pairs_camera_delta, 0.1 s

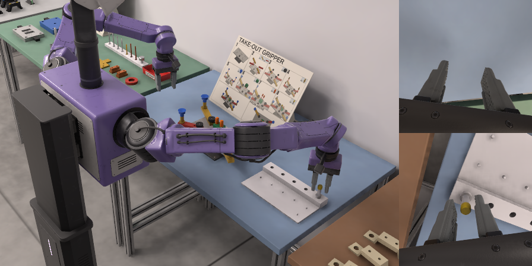R 383 170 1580, -1 83 56, -96 -16 21, 30. L -134 -189 2003, -1 83 56, -93 20 -30, 52. Base. Camera 1938, 1 -83 -56

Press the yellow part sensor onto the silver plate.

R: position x=+0 y=+0 z=+0 rotation rx=+0.1 ry=+0.1 rz=-0.1 | L: position x=+0 y=+0 z=+0 | base forward=+0 left=+0 turn_left=+0.0
